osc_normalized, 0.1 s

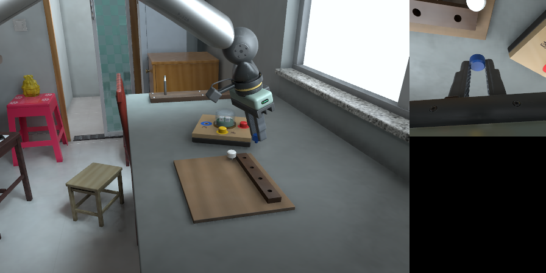R 726 -71 67, 30 -3 -95, 11 99 0, 20. Base. Camera 187 -629 383, 52 76 -39, 83 -56 1

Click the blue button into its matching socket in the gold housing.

[-0.011, 0.106, 0.094, -0.005, 0.012, -0.029, 0.81, 0.000, 0.000, 0.000]
